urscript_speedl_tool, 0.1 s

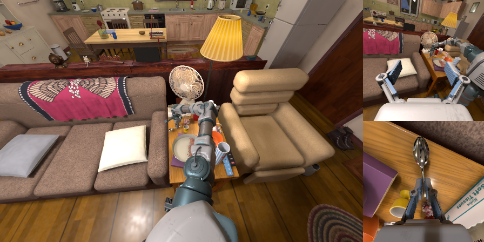R -37 880 666, 1 100 -1, -48 1 88, 7. L -477 383 -129, 25 7 97, 96 -17 -24, 96. Base. Head -72 50. Camera 915, 0 77 64, 100 0 0

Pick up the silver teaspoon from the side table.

speedl(in_tool([0.013, -0.012, -0.001, 0.01, 0.02, 1.25]), a=5) # right
rq_move(236) # right
speedl(in_tool([0.000, 0.000, 0.000, 0.00, 0.00, 0.00]), a=5) # left
rq_move(0) # left
set_base([0.000, 0.000, 0.00])
set_head([0.00, 0.00])
